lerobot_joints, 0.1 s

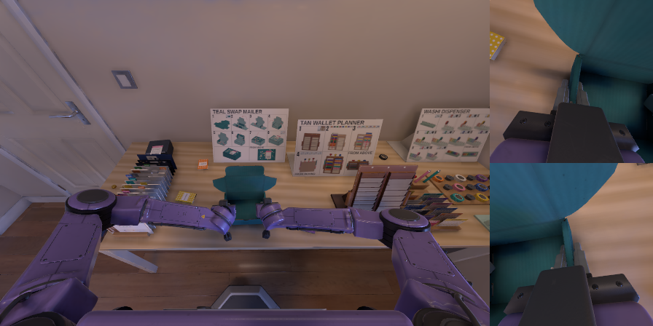R joints 60 38 81 111 -138 -84 114, 489 -92 23, 62 1 -78, 4 -100 2, 14. L joints 74 33 66 112 -133 -86 131, 480 88 25, 63 3 -77, 5 -100 0, 14. Torso joints 799. Base. Head 0 48. Camera 124 0 714, 67 0 -74, 0 -100 0
{"right_j1.pos": 60.4, "right_j2.pos": 38.1, "right_j3.pos": 80.9, "right_j4.pos": 111.4, "right_j5.pos": -138.3, "right_j6.pos": -84.5, "right_j7.pos": 113.6, "right_grip.pos": 15, "left_j1.pos": 73.6, "left_j2.pos": 33.0, "left_j3.pos": 66.4, "left_j4.pos": 112.2, "left_j5.pos": -133.2, "left_j6.pos": -86.3, "left_j7.pos": 130.7, "left_grip.pos": 15, "t1.pos": 799.2, "forward.pos": 0.0, "left.pos": 0.0, "turn_left.pos": 0.0, "pan.pos": 0.0, "tilt.pos": 47.9}

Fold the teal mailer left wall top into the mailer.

{"right_j1.pos": 60.2, "right_j2.pos": 37.4, "right_j3.pos": 80.5, "right_j4.pos": 110.8, "right_j5.pos": -139.9, "right_j6.pos": -84.7, "right_j7.pos": 113.9, "right_grip.pos": 11, "left_j1.pos": 72.0, "left_j2.pos": 31.7, "left_j3.pos": 65.2, "left_j4.pos": 109.7, "left_j5.pos": -136.5, "left_j6.pos": -84.8, "left_j7.pos": 131.8, "left_grip.pos": 10, "t1.pos": 797.5, "forward.pos": 0.0, "left.pos": 0.0, "turn_left.pos": 0.0, "pan.pos": -0.1, "tilt.pos": 47.8}
